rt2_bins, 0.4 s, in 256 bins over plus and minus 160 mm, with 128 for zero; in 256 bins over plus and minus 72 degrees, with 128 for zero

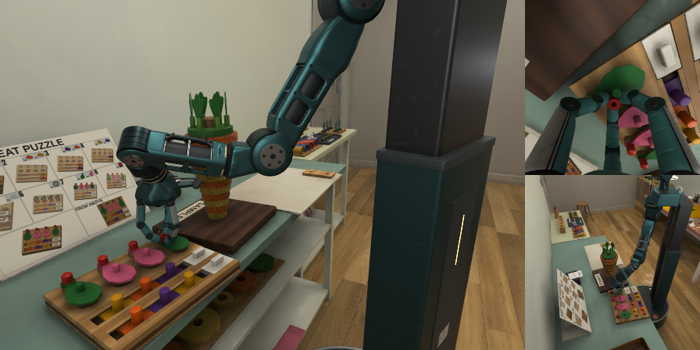R 342 335 820, 2 2 -100, -67 74 1, 13, tips 0 -14 152, 15 9 152, -12 7 152. Base. Camera -342 603 1185, 72 -62 -30, -66 -75 -3

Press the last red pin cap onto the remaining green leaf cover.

0 128 124 152 132 122 139 255 128 128 128 128 128 128 128 128 128 128 128 128
